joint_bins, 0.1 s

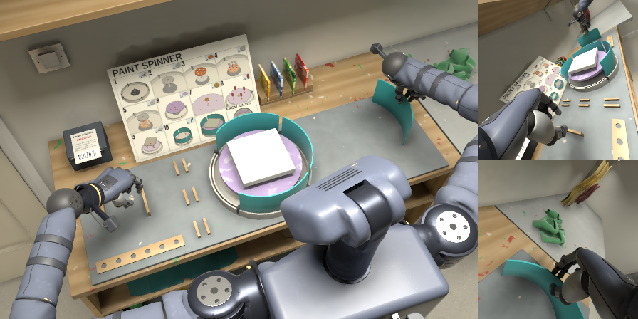R joints 96 56 -109 78 60 -86 106, 593 -499 113, 0 0 -100, 18 -98 0, 17, tips 15 31 124, 23 63 126, 6 63 125, -10 40 66, -21 39 60. L joints 75 93 -76 112 123 -47 -44, 458 346 190, 16 -19 -97, -62 74 -25, 10, tips 15 -30 124, 15 -66 126, 6 -44 74, -10 -40 66, -21 -39 60. Torso joints 676. Base. Camera -208 246 1199, 56 -15 -82, -30 -95 -3

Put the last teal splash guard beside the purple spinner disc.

129 128 126 128 129 129 128 46 128 128 128 128 128 128 128 128 128 128 128 128 128 128 128 128 128 128 128 128 128 128 29 128 128 128 128 128 128 128 128 128 128 128 128 128 128 128 128 128 128 128
